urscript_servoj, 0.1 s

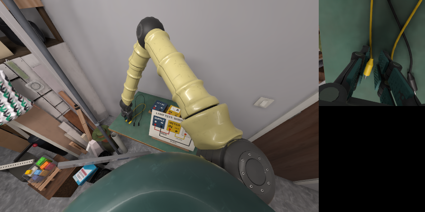R joints 112 10 19 103 -92 -17 -26, 727 -113 22, 19 7 -98, -90 -38 -20, 20. Torso joints 830. Base. Head -34 49. Camera 114 -44 816, 55 -36 -75, -55 -83 0
servoj([1.9610, 0.1672, 0.3346, 1.8036, -1.6046, -0.2883, -0.4457])
rq_move(208)
set_torso([0.830])
set_base([0.000, 0.000, 0.0000])
set_head([-0.5862, 0.8498])

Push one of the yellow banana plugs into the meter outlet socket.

servoj([1.9557, 0.1627, 0.3338, 1.7982, -1.6192, -0.2857, -0.4288])
rq_move(248)
set_base([0.000, 0.000, 0.0002])
set_head([-0.5838, 0.8500])
